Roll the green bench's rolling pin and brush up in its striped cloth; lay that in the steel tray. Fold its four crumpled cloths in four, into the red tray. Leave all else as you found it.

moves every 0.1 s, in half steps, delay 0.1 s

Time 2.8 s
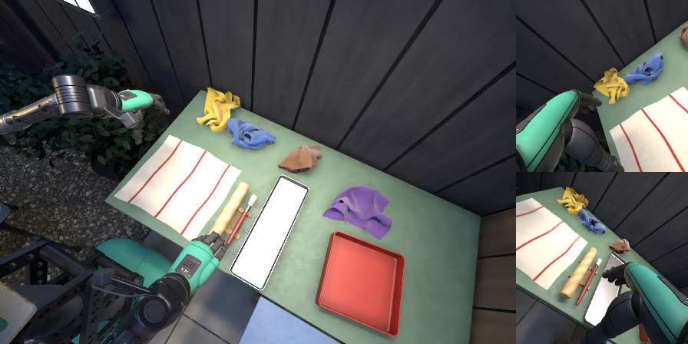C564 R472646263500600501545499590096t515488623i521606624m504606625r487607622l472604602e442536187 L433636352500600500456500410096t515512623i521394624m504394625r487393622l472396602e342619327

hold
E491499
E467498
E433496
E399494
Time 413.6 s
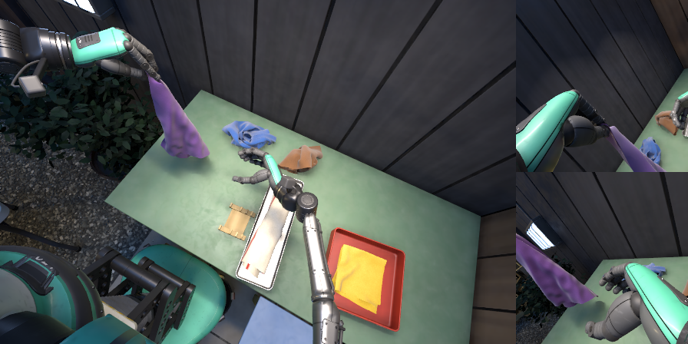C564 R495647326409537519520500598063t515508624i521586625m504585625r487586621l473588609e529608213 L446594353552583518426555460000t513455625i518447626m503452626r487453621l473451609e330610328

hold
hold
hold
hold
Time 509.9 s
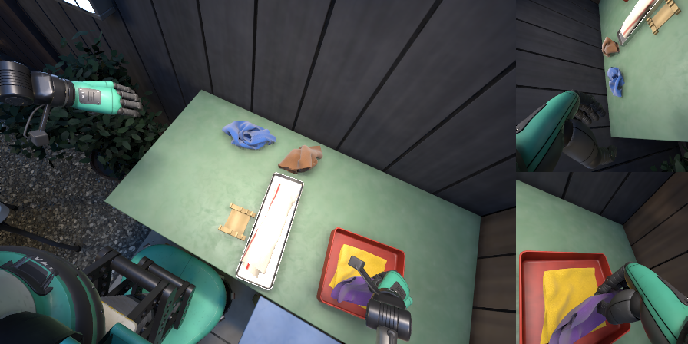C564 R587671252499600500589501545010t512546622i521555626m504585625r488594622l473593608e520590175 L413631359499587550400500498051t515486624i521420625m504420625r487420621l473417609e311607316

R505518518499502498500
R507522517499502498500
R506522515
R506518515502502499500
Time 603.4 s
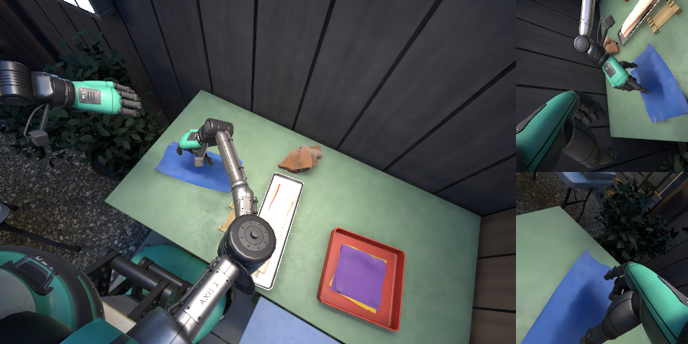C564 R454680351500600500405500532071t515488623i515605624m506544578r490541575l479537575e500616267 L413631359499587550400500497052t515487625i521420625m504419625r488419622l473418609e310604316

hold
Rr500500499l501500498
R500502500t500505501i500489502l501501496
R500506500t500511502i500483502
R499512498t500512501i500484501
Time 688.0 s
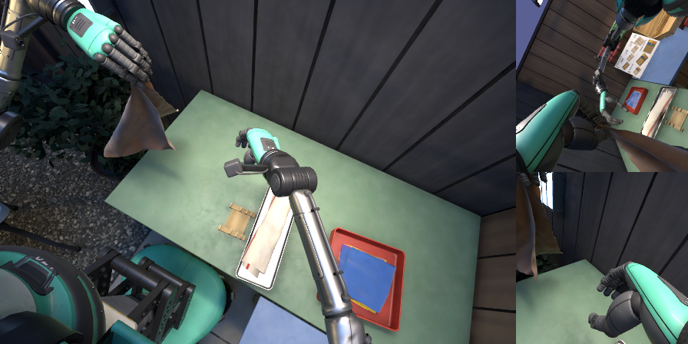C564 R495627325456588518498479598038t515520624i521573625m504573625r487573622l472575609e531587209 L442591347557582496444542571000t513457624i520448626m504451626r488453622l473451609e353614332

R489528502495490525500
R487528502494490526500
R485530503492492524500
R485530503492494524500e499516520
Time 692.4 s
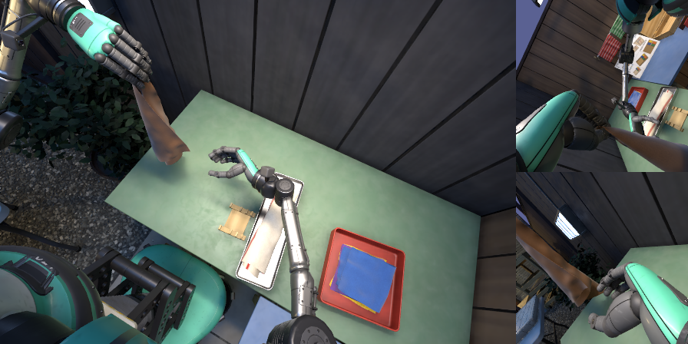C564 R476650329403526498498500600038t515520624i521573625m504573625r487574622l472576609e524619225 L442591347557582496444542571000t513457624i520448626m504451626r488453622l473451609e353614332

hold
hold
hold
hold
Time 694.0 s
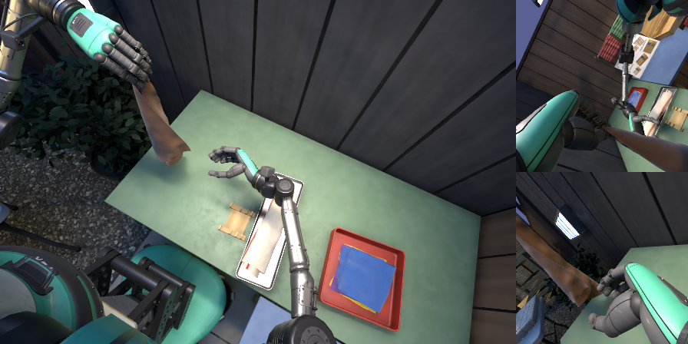C564 R476650329403526498498500600038t515520624i521573625m504573625r487574622l472576609e524619225 L442591347557582496444542571000t513457624i520448626m504451626r488453622l473451609e353614332

hold
hold
hold
hold
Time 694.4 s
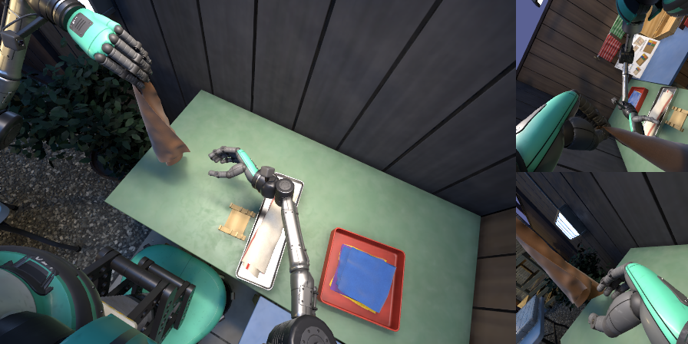C564 R476650329403526498498500600038t515520624i521573625m504573625r487574622l472576609e524619225 L442591347557582496444542571000t513457624i520448626m504451626r488453622l473451609e353614332

hold
hold
hold
hold
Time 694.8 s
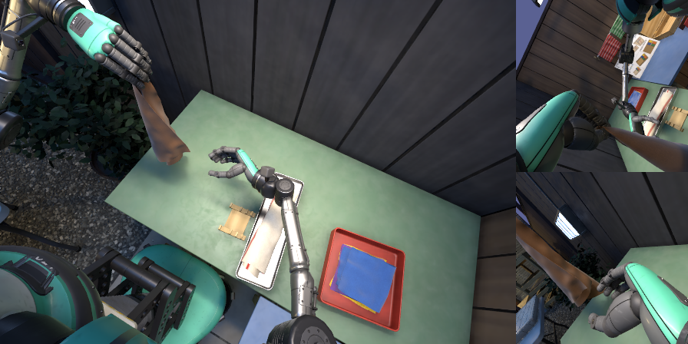C564 R476650329403526498498500600038t515520624i521573625m504573625r487574622l472576609e524619225 L442591347557582496444542571000t513457624i520448626m504451626r488453622l473451609e353614332

hold
hold
hold
hold
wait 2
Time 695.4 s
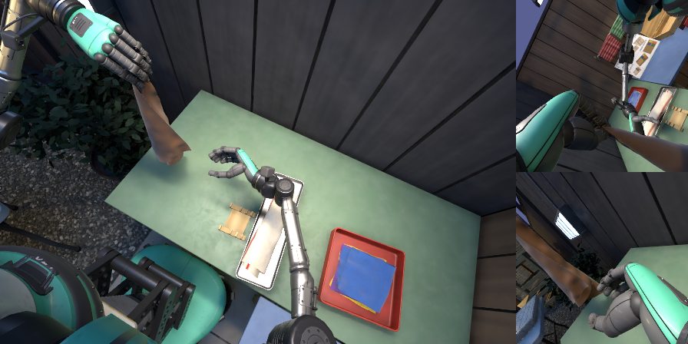C564 R476650329403526498498500600038t515520624i521573625m504573625r487574622l472576609e524619225 L442591347557582496444542571000t513457624i520448626m504451626r488453622l473451609e353614332

hold
R496498508
R492498517500498500500e491512516
R486496526e485518525
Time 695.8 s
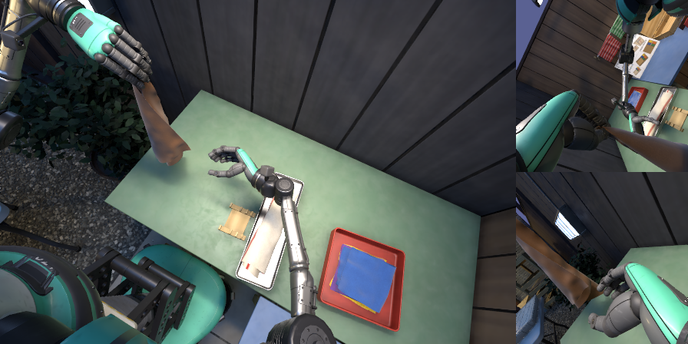C564 R475650330403526498498500600038t515520624i521573625m504573625r487574622l472576609e524619226 L442591347557582496444542571000t513457624i520448626m504451626r488453622l473451609e353614332

R480496531500498500500e483522528
R472494534500498500500e480522531
R468496534499496498500e478524532
R464494529e477520530
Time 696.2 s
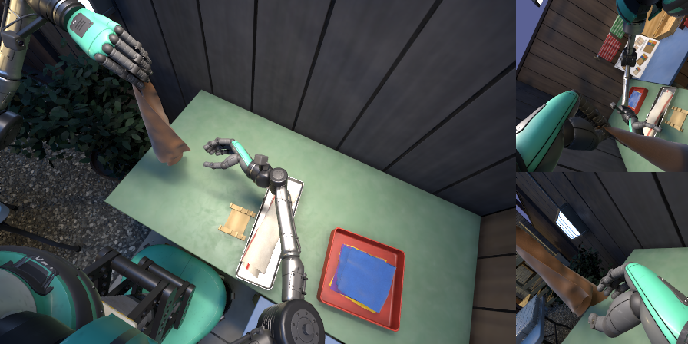C564 R471650337403525496495500600038t515520624i521573625m504573625r487574622l472576609e520623231 L442591347557582496444542571000t513457624i520448626m504451626r488453622l473451609e353614332

R461498524500498500500e482514524
R458498516
R455500511
R456498506
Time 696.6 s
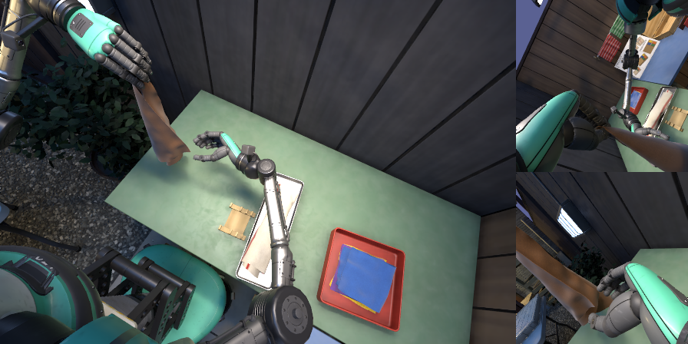C564 R463649341404526494494500600038t515520624i521573625m504573625r487574622l472576609e516626237 L442591347557582496444542571000t513457624i520448626m504451626r488453622l473451609e353614332

R458500499
R469500497
R478500496
R488498496
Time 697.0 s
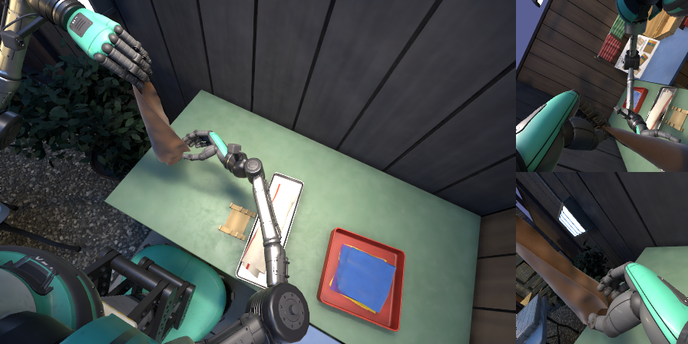C564 R455649342404526494494500600038t515520624i521573625m504573625r487574622l472576609e515627238 L442591347557582496444542571000t513457624i520448626m504451626r488453622l473451609e353614332

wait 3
R500500500
Rt500503500i500497500m500498500r500497500l500497500
Rt500506500i500495500m500495500r500494500l500494500
Ri500495500
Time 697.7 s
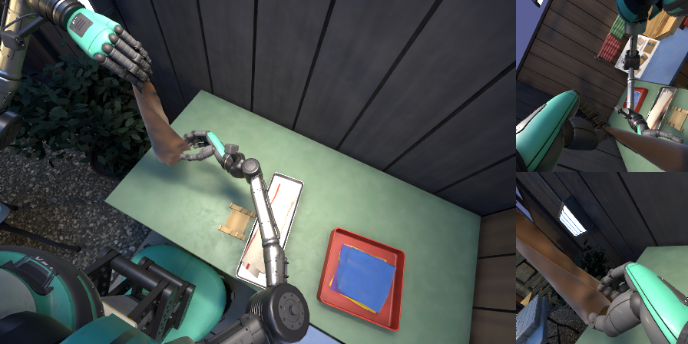C564 R454649341404526494494500600035t515521624i521572625m504572625r487572622l472574609e515628238 L442591347557582496444542571000t513457624i520448626m504451626r488453622l473451609e353614332

Rt500505500i500495500m500495500r500494500l500495500
Rt500504500i500495500m500495500r500494500l500495500
Rt500504500i500495500m500495500r500494500l500495500
Rt500504500i500494500m500495500r500494500l500495500
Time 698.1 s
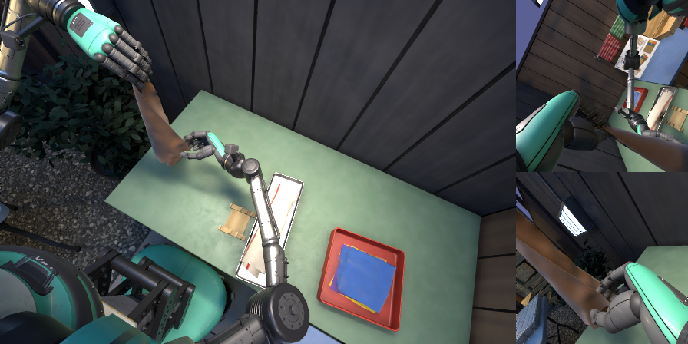C564 R454649341404526494494500600023t515528624i521565626m504565625r487564622l472567609e515628238 L442591347557582496444542571000t513457624i520448626m504451626r488453622l473451609e353614332

Rt500504500i500494500m500495500r500494500l500495500
Rt500504500i500494500m500495500r500494500l500495500
Rt500505500i500494500m500495500r500494500l500495500
Rt500505500i500494500m500495500r500494499l500495500
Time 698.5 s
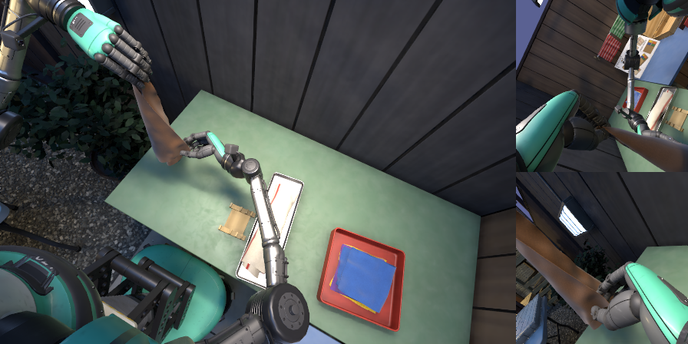C564 R454649341404526494494500600011t515533624i521558626m504559625r487557622l472560609e515628238 L442591347557582496444542571000t513457624i520448626m504451626r488453622l473451609e353614332

Rt500505500i500494500m500495500r500495499l501495500
Rt500505500i500495500m500495500l501495500
Rt499505500m500495500r500499500
Rt499505500i500494498m500495500r500496500l500496500
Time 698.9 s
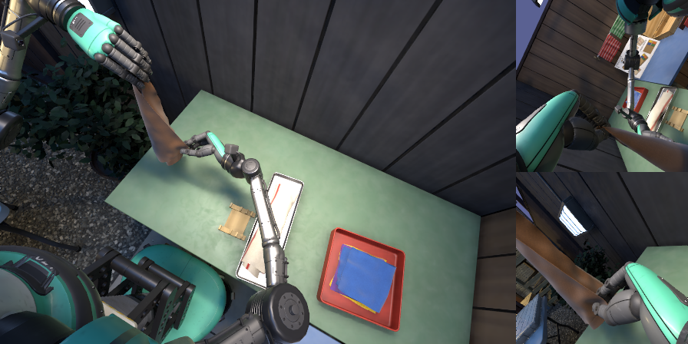C564 R454649341404526494494500600000t515538625i521552626m504553625r487551621l473554609e515628238 L442591347557582496444542571000t513457624i520448626m504451626r488453622l473451609e353614332

Rt500507500m500495500l500496500
Rm500496500l500496500
Rt501512496i499494498m500497498
Rt502521492i499489496m500495497
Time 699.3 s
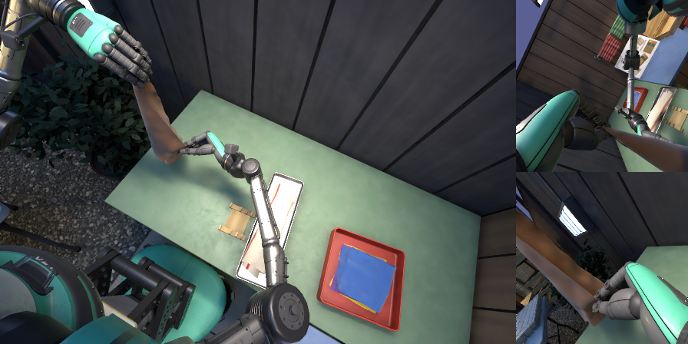C564 R454649341404526494494500600000t514538626i521549625m504549627r487547621l472550609e515628238 L442591347557582496444542571000t513457624i520448626m504451626r488453622l473451609e353614332

Rt503530489i498486494m501491496
Rt503529489
hold
hold
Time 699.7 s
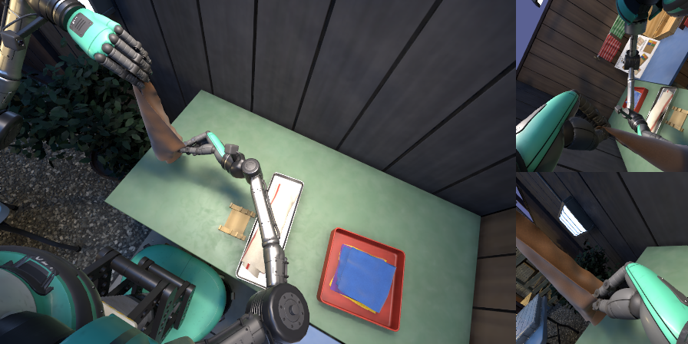C564 R454649341404526494494500600000t516541626i526548625m505548626r487547621l473549609e515628238 L442591347557582496444542571000t513457624i520448626m504451626r488453622l473451609e353614332

Ri494488495
hold
hold
hold
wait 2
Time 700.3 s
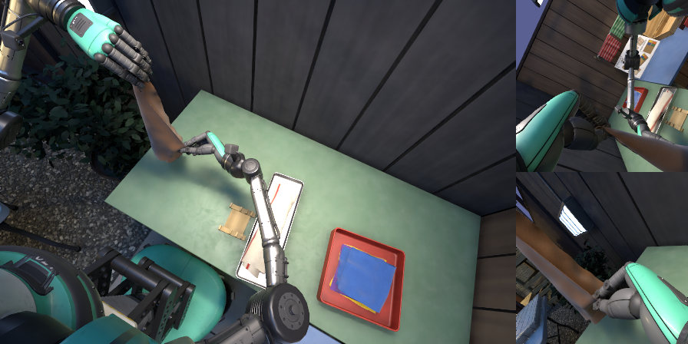C564 R454649341404526494494500600000t515542626i524548625m505548626r487547621l473549609e515628238 L442591347557582496444542571000t513457624i520448626m504451626r488453622l473451609e353614332

Ri495487494
hold
hold
Ri494489495
hold
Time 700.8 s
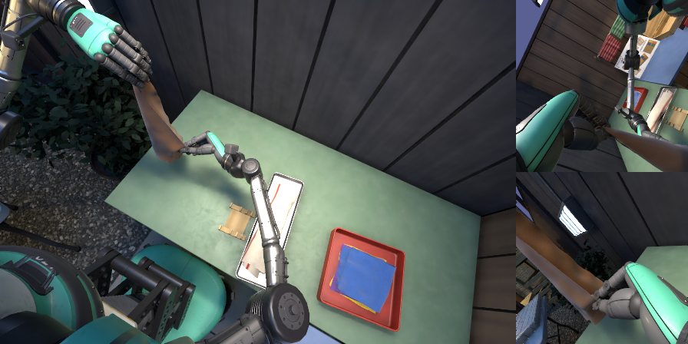C564 R454649341404526494494500600000t516541626i526547624m505548626r487547621l473549609e515628238 L442591347557582496444542571000t513457624i520448626m504451626r488453622l473451609e353614332

hold
Ri499486494
hold
hold
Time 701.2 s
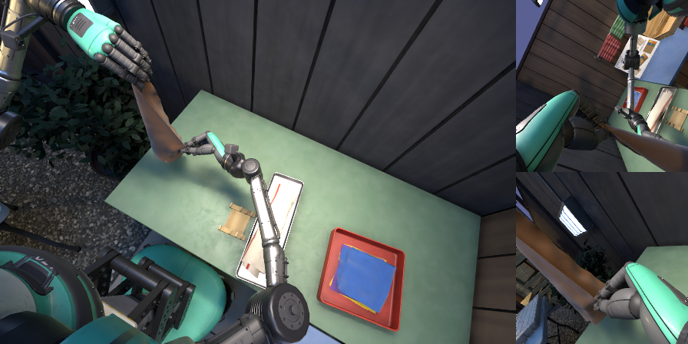C564 R454649342404526494494500600000t513542625i519549625m504547626r487547621l473549609e515628238 L442591347557582496444542571000t513457624i520448626m504451626r488453622l473451609e353614332

hold
hold
hold
hold
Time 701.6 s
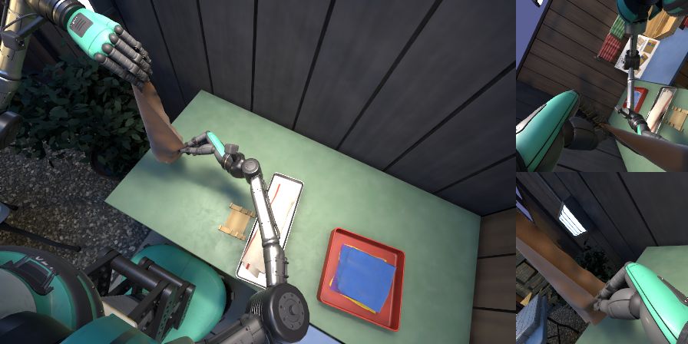C564 R454649341404526494494500600000t513542626i518550625m504547626r487547621l473549609e515628238 L442591347557582496444542571000t513457624i520448626m504451626r488453622l473451609e353614332

hold
hold
hold
hold
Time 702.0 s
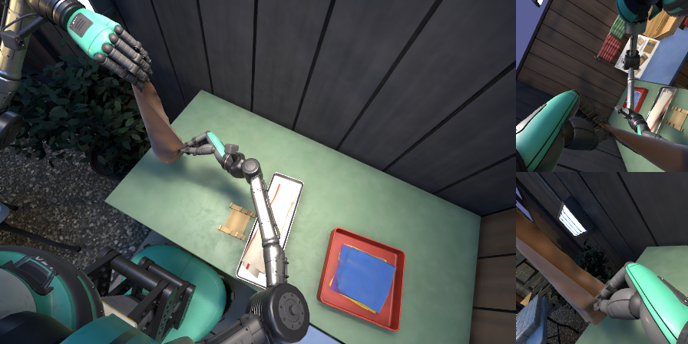C564 R454649341404526494494500600000t513542626i518550625m504547626r487547621l473549609e515628238 L442591347557582496444542571000t513457624i520448626m504451626r488453622l473451609e353614332

hold
hold
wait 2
R506496498502500496500 L497502502503498501500
R515492497503502493500 L492506506507494500500
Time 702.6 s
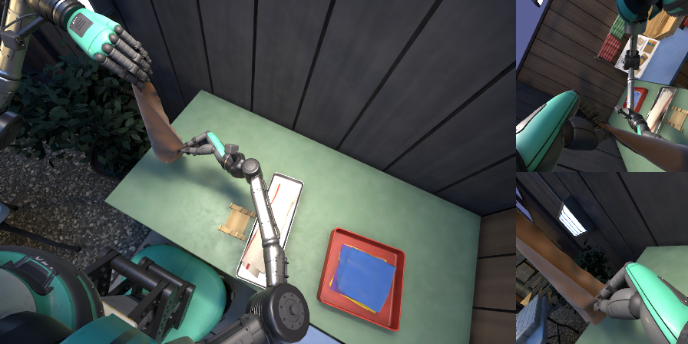C564 R454649341404526494494500600000t513542626i518550625m504547626r487547621l473549609e515628238 L442591347557582496444542571000t513457624i520448626m504451626r488453622l473451609e353614332

R524486496504502488500 L488508511512490499500
R527482494506502484500 L485512513514488500500
R533478492508504480500 L484514516516486499500
R536478492509504477500 L484516516519484499500
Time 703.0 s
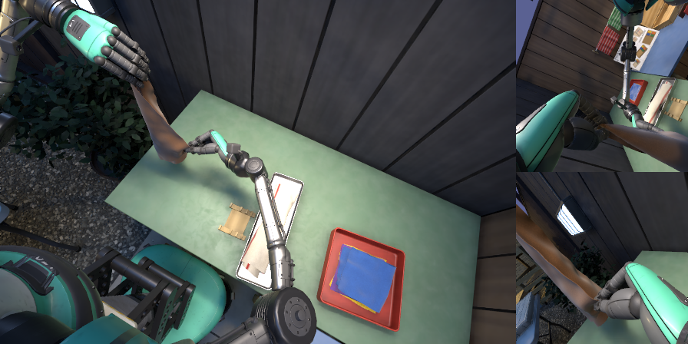C564 R459647341406533496495498600000t513542626i518550625m504547626r487547621l473549609e518624236 L440593350557582505440537571000t513457624i520448626m504451626r488453622l473451609e349615331

R533476495510504476500 L486516515517484500500
R528476495510504476500 L486516512517486500500
R524478496509504474500e522460485 L489516512514488500500
R521478495509504474500 L491516511513490501500
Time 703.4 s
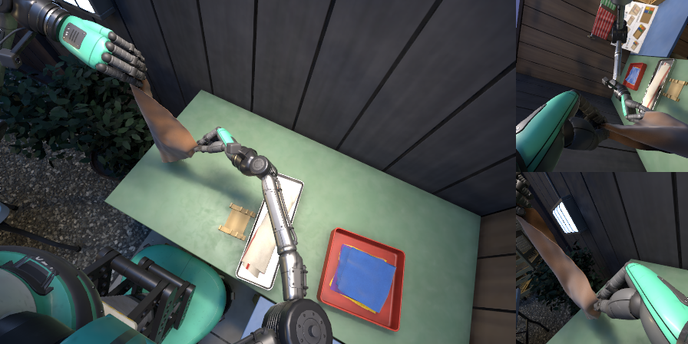C564 R466643340413549502498492600000t513542625i518550625m504548626r487547621l473549609e523618232 L437597354555580522432529568000t513457624i520448626m504451626r488453622l473451609e342617329

R519480497509502474500 L492516510513490501500
R518480498509502474500 L493516507512488499500
R516480499509502474500 L493516507513488498500
R515480497509504474500 L494516509513490501500
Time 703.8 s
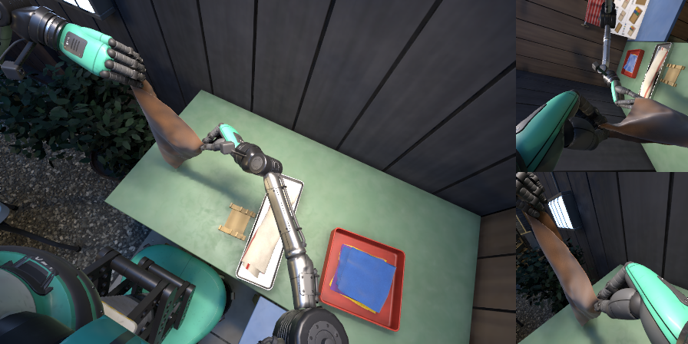C564 R470639339423564508498486599000t512542625i518550625m504548627r487547621l473549609e526611229 L435600356553578533427522564000t514457624i520448626m504451626r488453622l473451609e337618327

R514480495508506476500 L496514508513490501500
R515480497508508476500 L496516505512490499500
R513480498506510477500 L496516505512490499500
R513480498506512477500 L496516508512490499500
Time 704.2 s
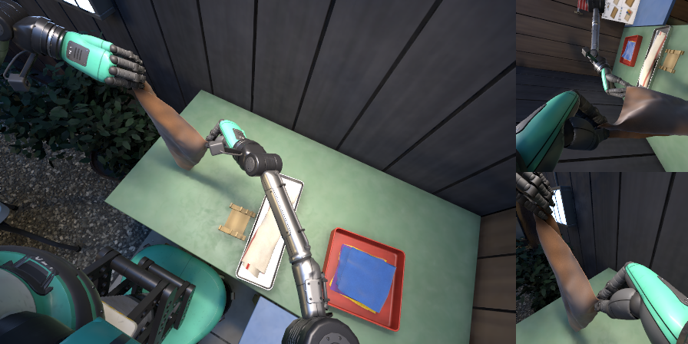C564 R474636339436575515499480598000t512541625i518550625m504548627r487547621l473549609e528604227 L434603358550574544422517560000t514457624i520448626m504451626r488453622l473451609e333620325

R511480498506512477500 L497516507512490499500
R511480498506512477500 L497516507512490499500
R512480499506512477500 L499516506510490500500
R512480499505512475500 L499516506510490500500
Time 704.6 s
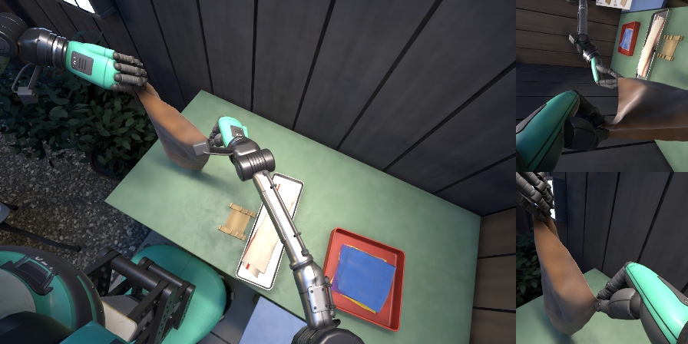C564 R477632339451584523504476597000t512541625i518550625m504549627r487547621l473549609e530599225 L433607360547570553418512556000t514457624i520448626m504451626r488453622l473451609e330621322

R512480499505512475500 L499518506512490499500
R510478500506512477500e501484504 L499518506513490501500
R507480500504514478500 L501518504513490501500
R507478500503514476500 L502518503512490499500
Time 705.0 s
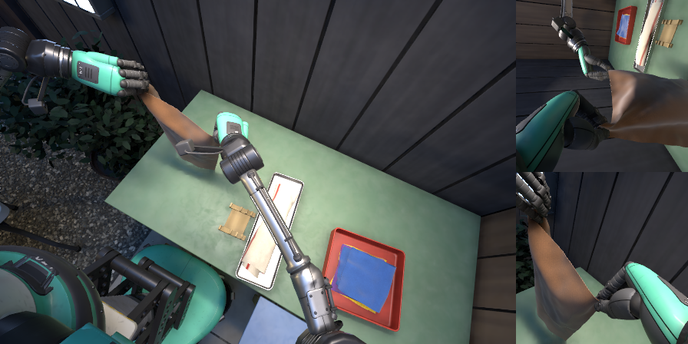C564 R480628339468590530508471595000t512542625i518550625m504549627r487547621l473549609e530596224 L433610362542566562414508550000t514456624i520448626m504451626r488453622l473451609e327622320

R508478502503514476500 L501520504512490499500
R508476502503516476500 L501520504512490499500
R506478501503516479500 L503520505512490499500
R504478502503514479500 L503520505512490499500
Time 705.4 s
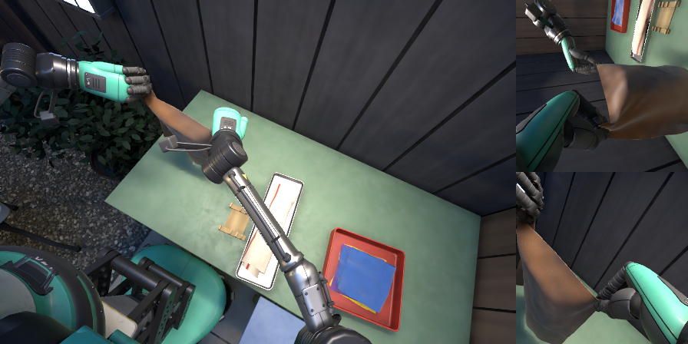C564 R482624339486593534513468594000t512542625i518550625m504549627r487547621l473549609e530595227 L433614363538560570410504544000t514456624i520448626m504451626r488453622l473451609e325624318

R505480504503514479500 L502518503510492500500
R504482502502512482500 L502516503510492500500
R504486502501510487500 L503512501507494500500
R503490501500506490500 L503508501506496501500
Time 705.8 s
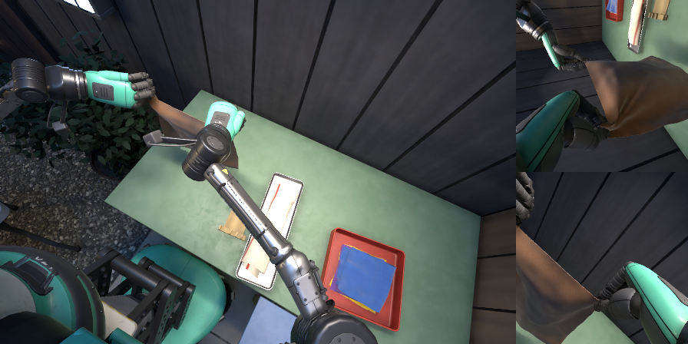C564 R484620340503593536518464591000t512541625i518550625m504549627r487547621l473549609e529593231 L433618365533555577408501539000t514456624i520448626m504451626r488453622l473451609e325626316

L500504500503498501500
R500498500501502497500 L500502500
hold
hold
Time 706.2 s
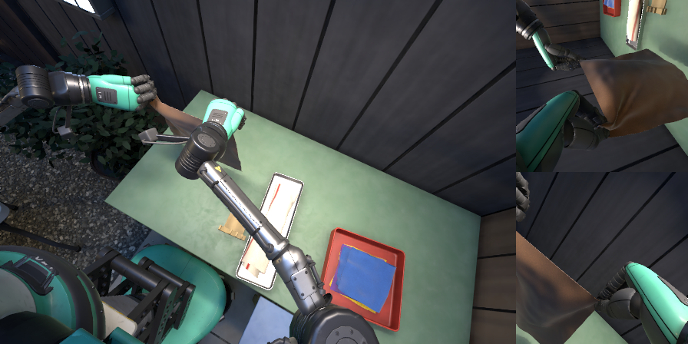C564 R484619340508593537519462591000t512542625i518550625m504549627r487547621l473549609e529593233 L434619365531553579407500537000t514456624i520448626m504451626r488453622l473451609e325627315

hold
hold
hold
hold
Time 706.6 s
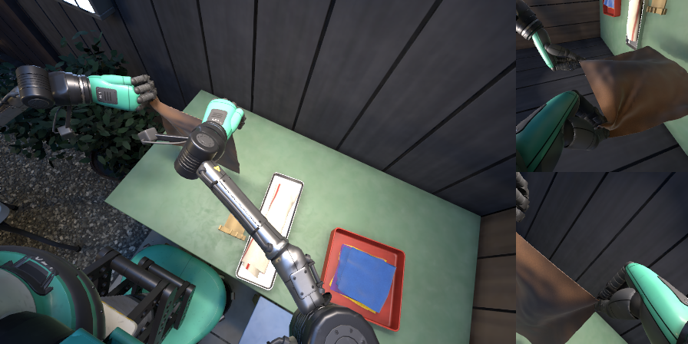C564 R484619340508593537519462591000t512541625i518550625m504549627r487547621l473549609e529593233 L434619365531553579407500537000t514456624i520448626m504451626r488453622l473451609e325627316

hold
hold
hold
hold
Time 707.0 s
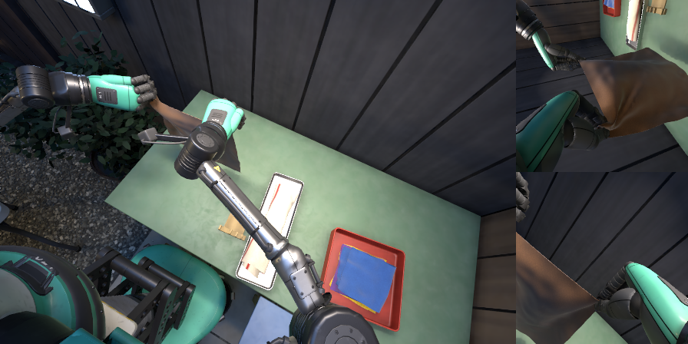C564 R484619340508593537519462591000t512541625i518550625m504549627r487547621l473549609e529593233 L434619365531553579407500537000t514456624i520448626m504451626r488453622l473451609e325627316

hold
hold
hold
hold
